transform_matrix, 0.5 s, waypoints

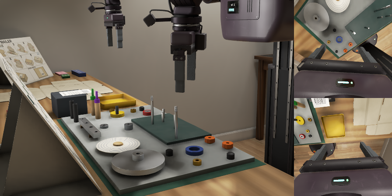R 394 -472 238, 0 0 -100, 0 -100 0, 110. L 441 181 189, -2 -6 -100, -68 -73 6, 110. Base. Camera 862 902 342, -39 -89 -23, -91 41 -3
right matrix: 1.000 0.000 -0.002 0.394 0.000 -1.000 0.001 -0.472 -0.002 -0.001 -1.000 0.238; gripper: 0.110
left matrix: 0.733 -0.680 -0.017 0.441 -0.680 -0.731 -0.061 0.181 0.029 0.056 -0.998 0.189; gripper: 0.110
base: 0.000 0.000 0.000

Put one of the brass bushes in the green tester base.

right matrix: 1.000 0.000 -0.001 0.394 0.000 -1.000 0.001 -0.471 -0.001 -0.001 -1.000 0.238
left matrix: 0.715 -0.699 0.000 0.446 -0.699 -0.715 0.000 0.190 0.000 0.000 -1.000 0.194
